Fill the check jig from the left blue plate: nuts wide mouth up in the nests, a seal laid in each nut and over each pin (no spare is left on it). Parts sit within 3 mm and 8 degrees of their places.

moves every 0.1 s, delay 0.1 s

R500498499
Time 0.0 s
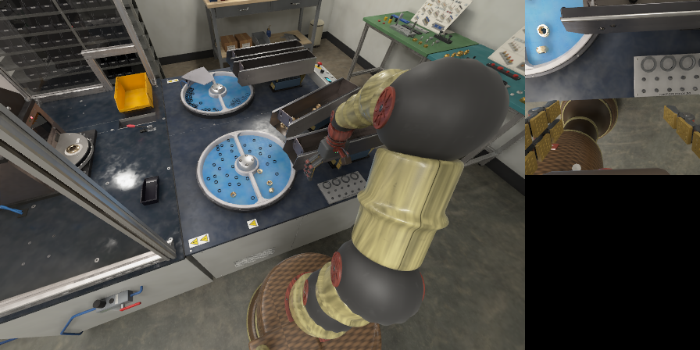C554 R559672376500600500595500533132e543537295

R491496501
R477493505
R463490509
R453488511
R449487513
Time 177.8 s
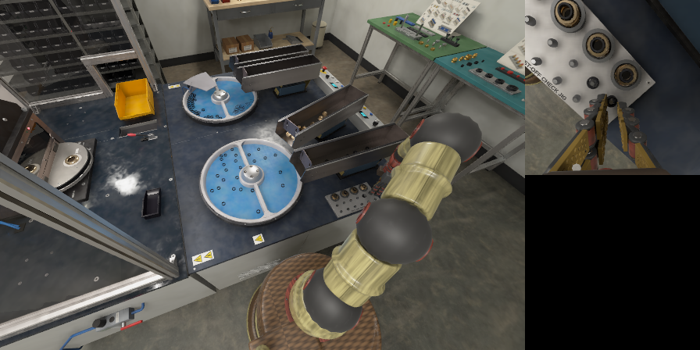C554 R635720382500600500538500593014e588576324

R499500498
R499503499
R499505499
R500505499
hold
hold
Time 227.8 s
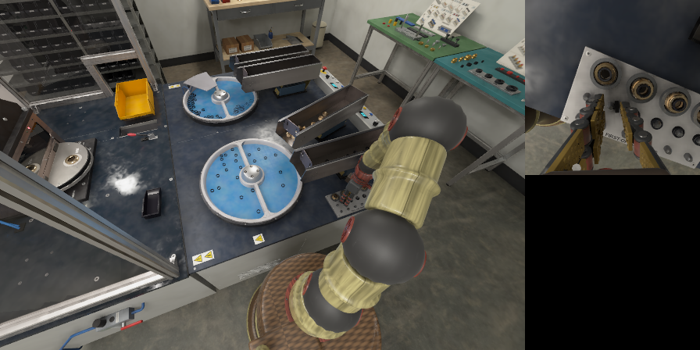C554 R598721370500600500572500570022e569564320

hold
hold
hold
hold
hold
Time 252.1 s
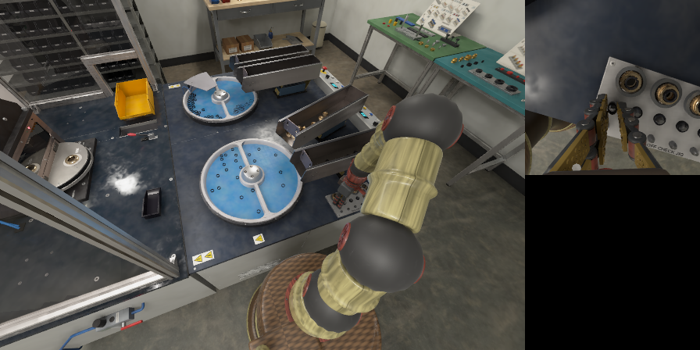C554 R588720366500600500577500564013e564562318

hold
R499498499
R498498499
hold
hold
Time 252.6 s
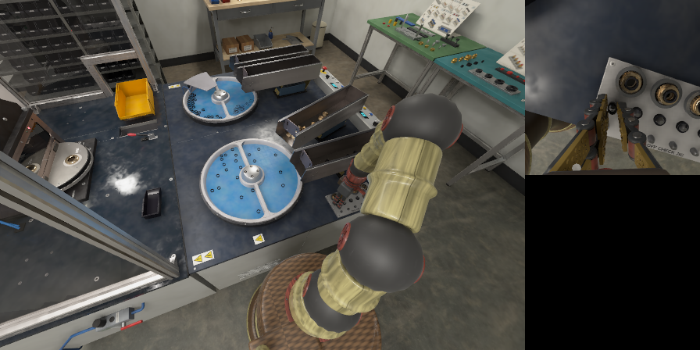C554 R588721367500600500577500564013e564562318

hold
R500501499
R500504499
R500506499
R499506499500500500509
R499506498
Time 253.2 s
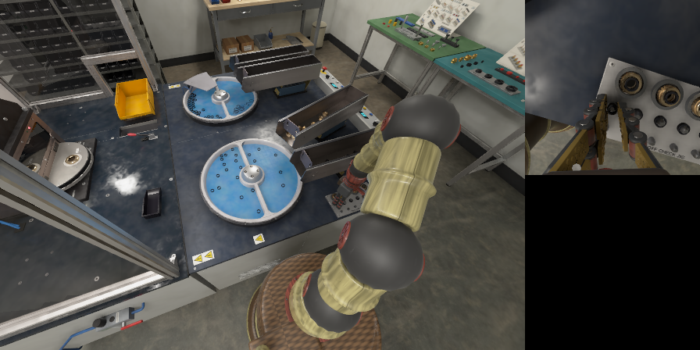C554 R588722367500600500577500564014e565563319

hold
hold
hold
hold
R499484499
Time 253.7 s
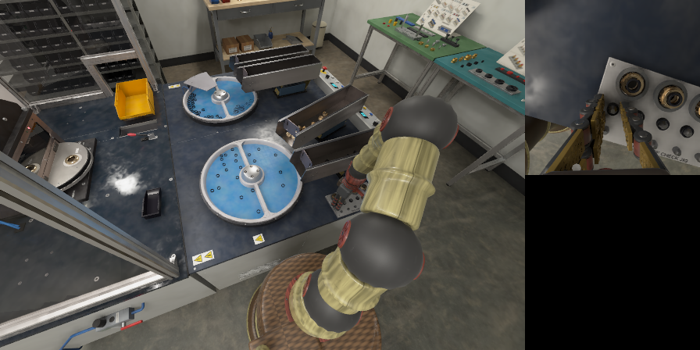C554 R588724367500600500577500564022e565564320

R496470498501500500505
R480469494501501500500
R462477488500503500500
R452486486499503500500
R448493485499503500500
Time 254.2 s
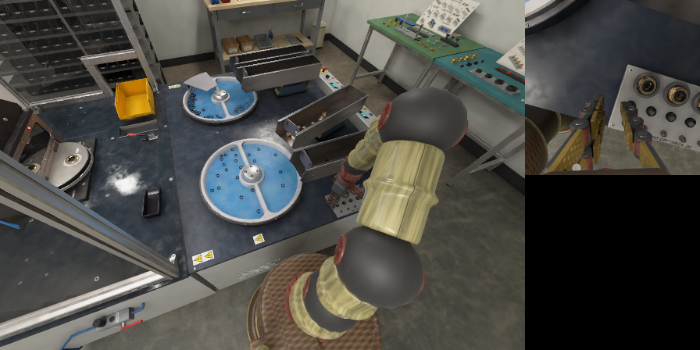C554 R577712364500600501579499562024e557555312

R448497485500504500500
R448496485500504501500
R448495488500504501500
R447495493500504501500
R447495501500503501500
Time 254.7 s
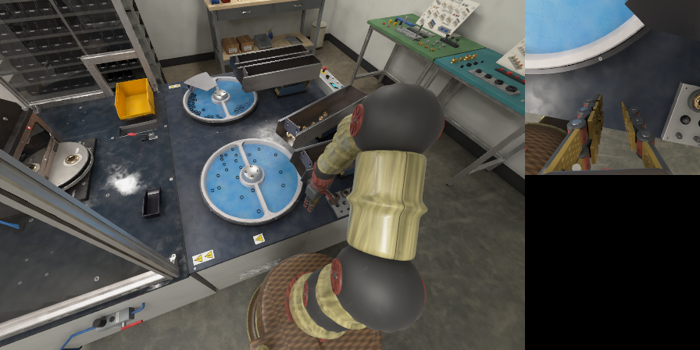C554 R549710358502600501583498556027e543550306

R448494510500503502500
R451493520499504502500
R456493529499505502500
R462493536500505501500
R467492541501505501500
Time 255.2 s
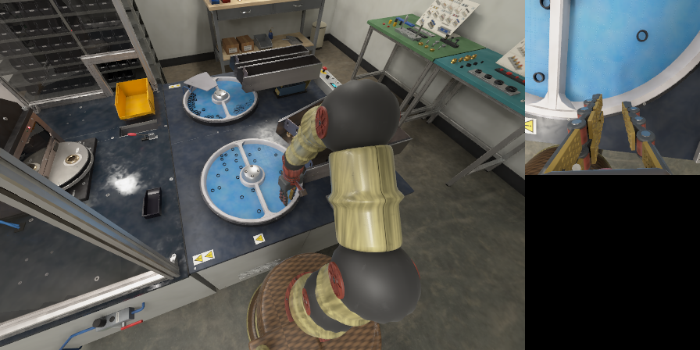C554 R523707368501600500587499550027e531550309

R471492545500504502500
R474492547500504502500
R476493547501504501500
R477493547501503501500
R476493547501503501500
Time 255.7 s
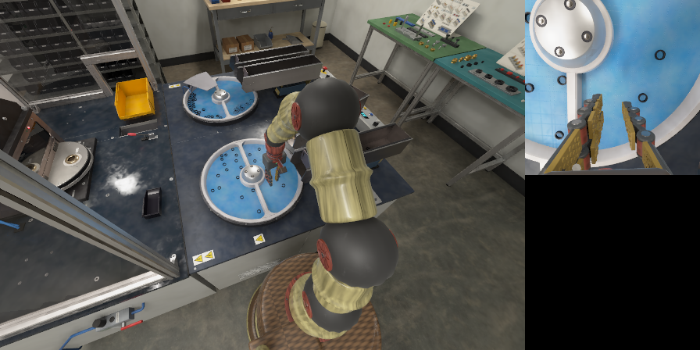C554 R508704392501600499590500543027e523556321

R476493547501504500500
R476492547501504500500
R476492547501503501500
R477493546501504501500
R478497545501504500500
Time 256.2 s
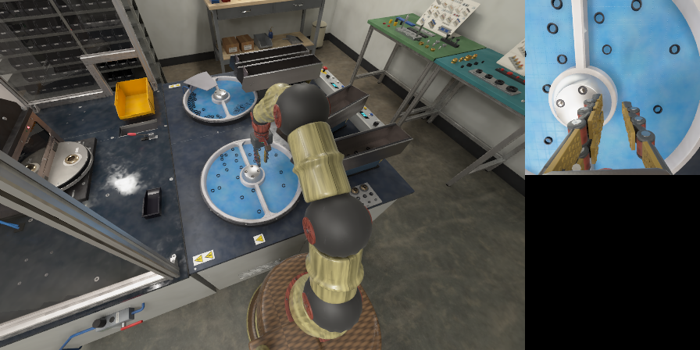C554 R495700418500600499593500537027e517567335

R480511539501503500500
R484526531
R491531517502501501500
R498525505
R502513498
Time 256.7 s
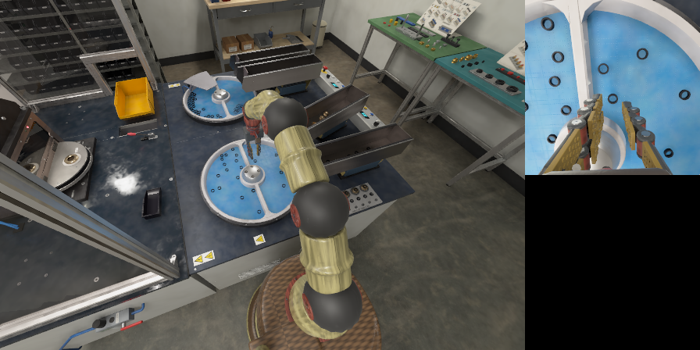C554 R486711434500600499595500533027e511584348

hold
R501498499
R501500499500500500500
R501502500
R501508500
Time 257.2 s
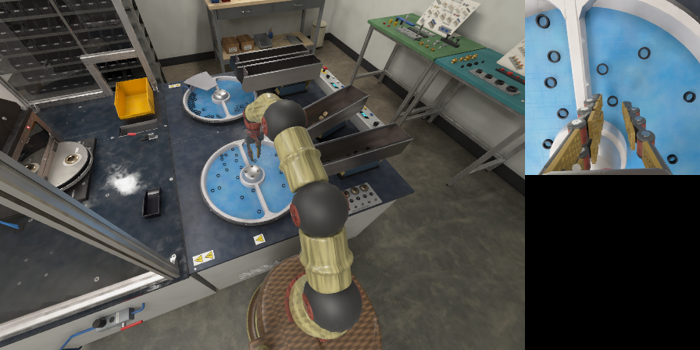C554 R486714434500600500595500533027e511586349

R501514499
R501516498
R501513498
R501507499
hold
